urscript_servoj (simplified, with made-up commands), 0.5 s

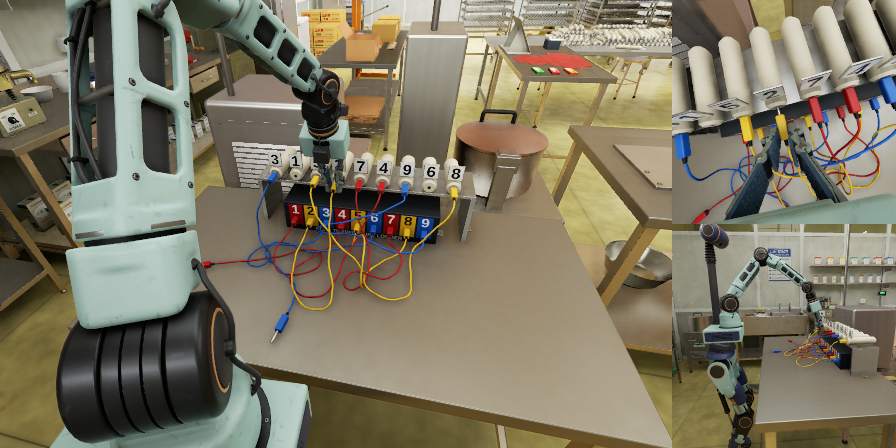R joints -19 34 -33 101 34 33 -27, 621 -58 1031, 35 -3 -94, -8 -100 0, 14. Torso joints 423. Base. Camera -110 -181 1465, 79 13 -60, 14 -99 -3
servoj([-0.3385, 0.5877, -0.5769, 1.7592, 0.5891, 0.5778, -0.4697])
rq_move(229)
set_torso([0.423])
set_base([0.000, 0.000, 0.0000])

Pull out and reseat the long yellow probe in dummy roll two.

servoj([-0.3196, 0.6538, -0.5760, 1.6628, 0.6283, 0.5941, -0.4777])
rq_move(255)
